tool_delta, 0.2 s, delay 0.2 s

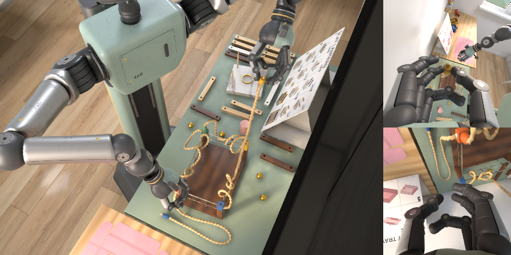R -102 1211 483, 44 89 -12, 51 -13 85, 15, tips 0 -16 145, 23 19 147, 0 16 147, -23 -21 97. L 141 872 689, -32 60 -73, -94 -15 29, 11, tips 0 16 145, 23 -25 146, 0 -13 148, -23 22 97. Base. Camera 1442, -5 85 52, 100 6 0

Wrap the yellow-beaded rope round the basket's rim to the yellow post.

R501511501t500500500i500501500m500500499r500500501 L492541515500496494489t500494498i500500500m500508497r500500501 B500500500
